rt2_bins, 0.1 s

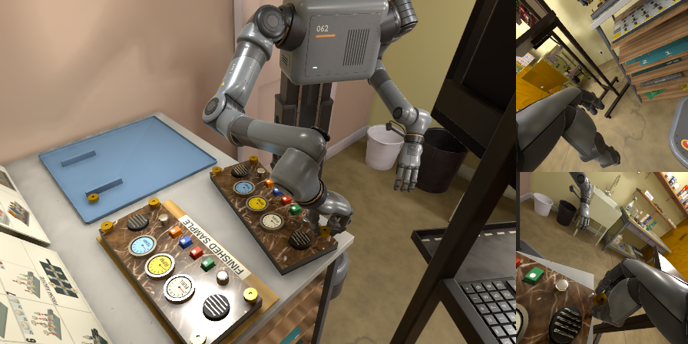R 573 -201 960, 1 0 -100, -9 100 0, 18, tips 16 26 123, 25 61 125, 6 62 124, -13 42 57. L 252 250 782, 0 0 -100, -87 50 0, 80, tips 17 2 123, 28 -94 124, 6 -95 125, -17 -96 121. Base. Camera 1065 -492 1533, -77 20 -60, 24 97 1

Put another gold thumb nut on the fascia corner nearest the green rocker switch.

0 126 133 126 129 128 135 245 128 128 128 128 128 128 128 128 128 128 128 128 128 128 128 128 128 128 42 128 128 128 128 128 128 128 128 128 128 128 128 128 128 128
